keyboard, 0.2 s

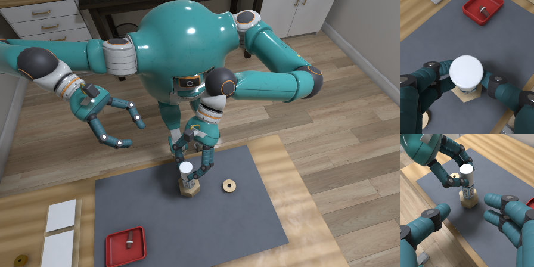R -172 424 281, 73 58 -35, -44 1 -90, 40, tips 0 -29 146, 12 28 146, -12 28 147. L -42 513 223, -35 76 -55, -81 5 59, 25, tips 0 21 145, 12 -20 146, -12 -21 146. Base. Camera 1496, -1 84 55, 100 1 0

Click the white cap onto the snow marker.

R> x1 L> f4 x15
